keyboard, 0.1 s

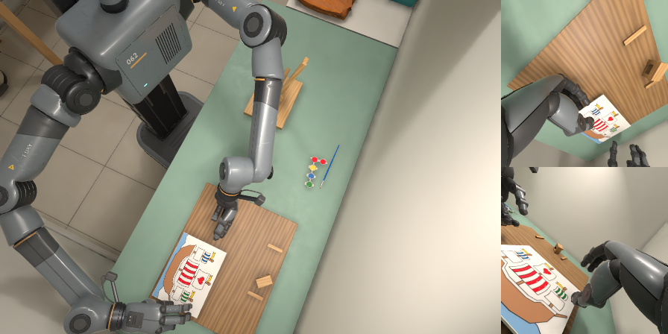R -189 817 -181, 57 82 -5, 82 -57 -10, 55, tips 17 11 123, 27 83 125, 6 83 125, -13 40 66. L -83 814 16, -41 26 -87, -10 -96 -24, 24, tips 17 -27 123, 25 -67 124, 6 -69 124, -13 -40 66. Camera 1654, 1 97 26, 100 -1 0

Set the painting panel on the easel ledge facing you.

R> x1 L> a2 f2 s6 x9 thumb 1 -8 -2 index 0 4 -1 middle 0 2 -1 ring 0 0 -2
